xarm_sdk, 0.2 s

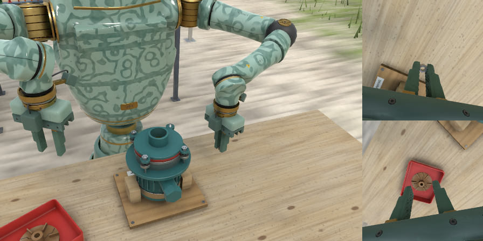R 458 -254 240, -1 0 -100, 61 79 -1, 36. L 445 195 103, 2 0 -100, 97 25 2, 12. Base. Camera 1072 -221 720, -74 34 -58, 39 92 4
right.set_servo_cartesian([457.8, -253.6, 240.4, -179.6, -0.1, 142.1])
right.set_gripper_position(276)
left.set_servo_cartesian([445.1, 194.5, 102.9, 178.9, 0.6, 104.5])
left.set_gripper_position(93)
base.move(0.0, 0.0, 0.0)

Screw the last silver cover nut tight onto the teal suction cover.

right.set_servo_cartesian([457.8, -253.7, 240.4, -179.6, -0.1, 142.1])
left.set_servo_cartesian([442.5, 186.8, 161.5, 179.4, 0.7, 127.1])
left.set_gripper_position(0)
base.move(0.1, 0.0, 0.0)
